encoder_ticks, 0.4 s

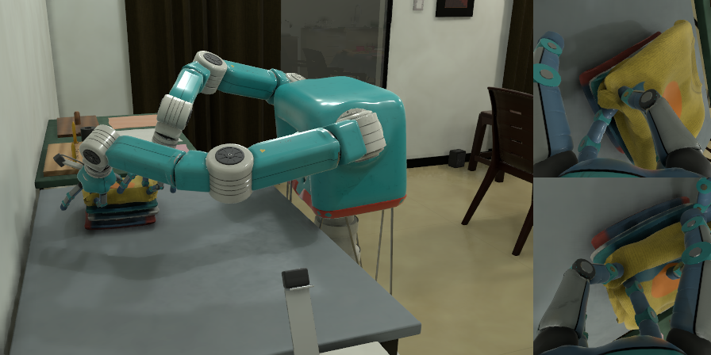R joints 117 9 -96 63 -84 80 -41, 526 66 94, 34 -16 -93, 42 -85 31, 0, tips 0 -7 119, 75 0 122, 0 5 125, -76 0 122. L joints 80 32 -50 55 -81 67 -32, 654 67 89, 17 -65 -74, 39 -64 66, 2, tips 0 2 123, 75 0 122, 0 -13 119, -76 0 122. Torso joints 304. Base. Camera 537 1380 539, -22 -93 -31, -97 23 0
3383,2146,961,2767,1093,2955,1579,0,0,-7,119,75,0,122,0,5,125,-76,0,122,2960,2413,1478,2673,1128,2816,1686,2,0,2,123,75,0,122,0,-13,119,-76,0,122,304,0,0,2048

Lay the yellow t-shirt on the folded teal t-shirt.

3350,2133,993,2756,1044,2967,1588,0,0,15,102,75,0,121,0,-35,81,-76,0,122,2953,2409,1479,2650,1137,2824,1659,0,0,-26,98,75,0,122,0,19,93,-76,0,122,305,0,0,2048
